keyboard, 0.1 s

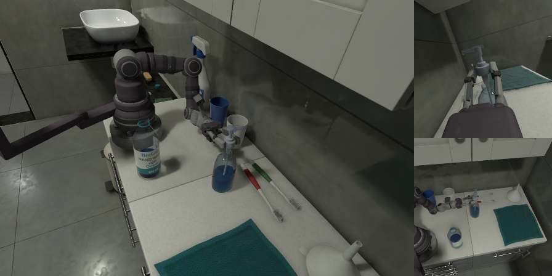R 78 381 462, 41 -26 -87, -90 1 -43, 27. Camera 542, 4 63 78, 100 -7 0

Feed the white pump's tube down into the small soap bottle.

> f2 x12
